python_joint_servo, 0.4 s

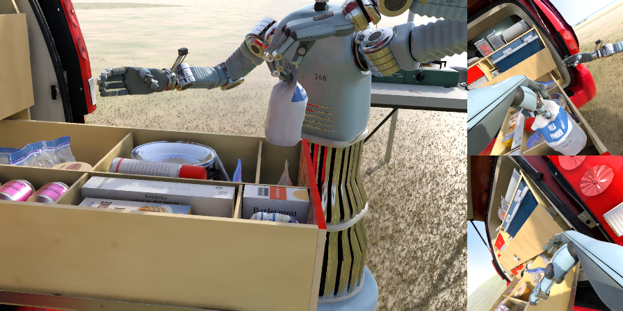R joints -23 49 25 135 2 -14 136, 492 -338 253, 63 77 -10, 78 -62 11, 108, tips 16 23 126, 25 155 127, 7 155 127, -11 156 122, -28 156 103. L joints 67 108 -31 129 136 -43 -12, 440 118 342, -10 -17 -98, -57 82 -9, 0, tips 15 -78 126, 25 -93 127, 7 -92 128, -11 -91 123, -28 -93 106. Torso joints 213. Camera 1265 643 491, -74 -59 -33, -64 77 5
right.servo_j([-0.403, 0.859, 0.442, 2.365, 0.039, -0.243, 2.368])
right.gripper.move(0.108)
right.move_thumb(0.016, 0.023, 0.126)
right.move_index(0.025, 0.155, 0.127)
right.move_middle(0.007, 0.155, 0.127)
right.move_ring(-0.011, 0.156, 0.122)
right.move_little(-0.028, 0.156, 0.103)
left.servo_j([1.163, 1.888, -0.537, 2.255, 2.373, -0.753, -0.210])
left.gripper.move(0.000)
left.move_thumb(0.015, -0.078, 0.126)
left.move_index(0.025, -0.093, 0.127)
left.move_middle(0.007, -0.092, 0.128)
left.move_ring(-0.011, -0.091, 0.123)
left.move_little(-0.028, -0.093, 0.106)
torso.move(0.213)

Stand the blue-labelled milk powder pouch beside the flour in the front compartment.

left.servo_j([1.050, 1.900, -0.609, 2.313, 2.341, -0.612, -0.314])
left.move_thumb(0.017, -0.086, 0.123)
left.move_index(0.023, -0.088, 0.125)
left.move_middle(0.006, -0.089, 0.126)
left.move_ring(-0.011, -0.090, 0.122)
